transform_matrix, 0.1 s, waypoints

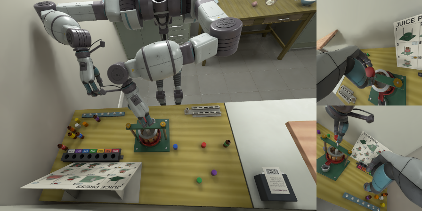R 539 -352 346, -1 0 -100, 100 -2 -1, 40, tips 21 28 153, 34 89 155, 9 88 154. L 711 -108 286, -2 -1 -100, -77 -64 2, 38, tips 20 -28 153, 34 -86 155, 8 -87 155. Base. Camera 1045 54 899, -55 -12 -82, -2 99 -13
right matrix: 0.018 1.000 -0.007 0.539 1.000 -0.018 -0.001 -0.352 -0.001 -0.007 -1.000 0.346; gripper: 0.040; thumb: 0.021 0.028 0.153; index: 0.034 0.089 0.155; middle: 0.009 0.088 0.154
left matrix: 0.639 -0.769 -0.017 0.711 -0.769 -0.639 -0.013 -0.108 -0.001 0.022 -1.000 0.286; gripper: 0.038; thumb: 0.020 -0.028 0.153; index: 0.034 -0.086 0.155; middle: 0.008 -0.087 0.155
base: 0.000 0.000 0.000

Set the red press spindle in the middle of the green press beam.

right matrix: 0.019 1.000 -0.004 0.539 1.000 -0.019 0.002 -0.352 0.002 -0.004 -1.000 0.346; gripper: 0.041; index: 0.034 0.088 0.154
left matrix: 0.639 -0.769 -0.017 0.711 -0.769 -0.639 -0.013 -0.108 -0.001 0.022 -1.000 0.276; gripper: 0.023; thumb: 0.022 -0.050 0.148; index: 0.032 -0.075 0.152; middle: 0.009 -0.076 0.151
